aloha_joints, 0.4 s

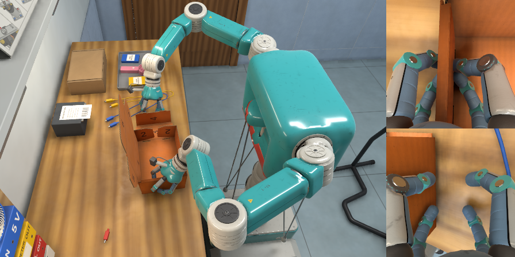R joints 89 62 -88 100 -74 53 0, 507 -178 29, 12 38 -92, -62 -69 -37, 52, tips 0 -33 123, 32 0 123, 0 32 123, -32 0 123. L joints 84 49 -83 120 -134 87 52, 501 167 26, 62 12 -77, 62 -68 39, 10, tips 0 9 119, 15 0 119, 0 -14 118, -12 0 119. Torso joints 376. Base. Camera 474 725 958, -11 -65 -75, -99 12 3
[1.459, 0.862, -1.445, 2.099, -2.336, 1.522, 0.911, 0.08, 0.000, 0.009, 0.119, 0.015, 0.000, 0.119, 0.000, -0.014, 0.118, -0.012, 0.000, 0.119, 1.551, 1.089, -1.538, 1.745, -1.287, 0.930, 0.001, 0.41, 0.000, -0.033, 0.123, 0.032, 0.000, 0.123, 0.000, 0.032, 0.123, -0.032, 0.000, 0.123, 0.376, 0.000, 0.000, 0.000]

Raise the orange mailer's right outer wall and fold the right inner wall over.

[1.449, 0.853, -1.456, 2.102, -2.368, 1.526, 0.933, 0.00, 0.002, -0.001, 0.112, -0.001, -0.004, 0.109, 0.007, 0.004, 0.106, -0.009, -0.004, 0.117, 1.470, 1.109, -1.427, 1.722, -1.124, 0.878, -0.139, 0.41, 0.000, -0.033, 0.123, 0.032, 0.000, 0.123, 0.000, 0.032, 0.123, -0.033, 0.000, 0.123, 0.376, 0.000, 0.000, 0.000]
